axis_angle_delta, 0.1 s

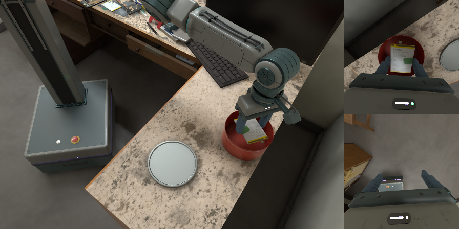R 725 -240 139, 0 0 -100, 0 -100 0, 110. L 571 745 86, 5 1 -100, 16 -99 0, 61. Camera 886 473 642, -57 9 -82, 15 99 1

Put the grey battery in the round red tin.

right position: 0.0 0.0 0.0; rotation: 0.54 -0.84 0.02 0.1
left position: -0.3 0.0 -4.3; gripper: 5.6
